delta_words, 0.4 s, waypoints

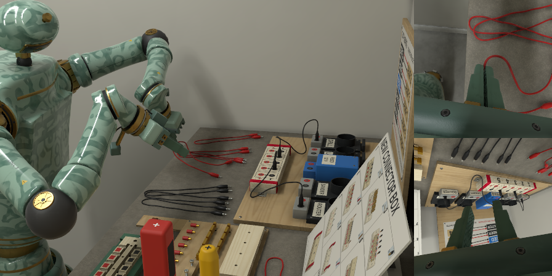R -79 451 1156, 69 65 31, -41 0 91, 28. L -121 549 1463, 21 87 44, 91 -1 -42, 2. Base. Camera 625, -1 34 94, 100 3 0

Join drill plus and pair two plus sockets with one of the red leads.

R up 1 tipaway 0 L left 24 down 46 away 7 tipnear 3 ccw 9 tipleft 2 close 1 B500500500
